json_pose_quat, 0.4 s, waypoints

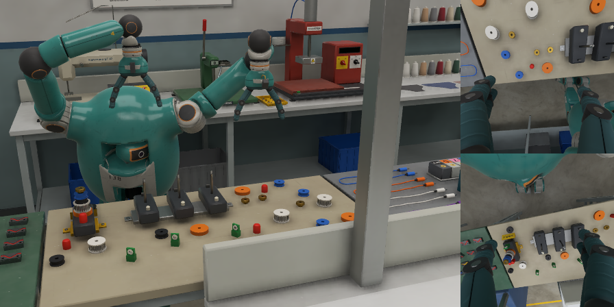R 299 58 326, 0 0 -100, 0 100 0, 126, tips 0 -75 146, 12 74 147, -12 74 147. L 348 446 278, 0 0 -100, 0 -100 0, 126, tips 0 75 145, 12 -74 147, -12 -74 147. Base. Camera 1880 137 688, -94 13 -33, 14 99 -1
{"right": {"position": [0.299, 0.058, 0.326], "rotation": [0.000, 0.000, -1.000, 0.000], "gripper": 0.126, "thumb": [0.000, -0.075, 0.146], "index": [0.012, 0.074, 0.147], "middle": [-0.012, 0.074, 0.147]}, "left": {"position": [0.348, 0.446, 0.278], "rotation": [0.000, 1.000, 0.000, 0.000], "gripper": 0.126, "thumb": [0.000, 0.075, 0.145], "index": [0.012, -0.074, 0.147], "middle": [-0.012, -0.074, 0.147]}, "base": [0.000, 0.000, 0.000]}

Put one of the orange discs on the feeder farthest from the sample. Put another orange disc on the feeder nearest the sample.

{"right": {"position": [0.299, 0.057, 0.326]}, "base": [-0.003, 0.066, 0.064]}
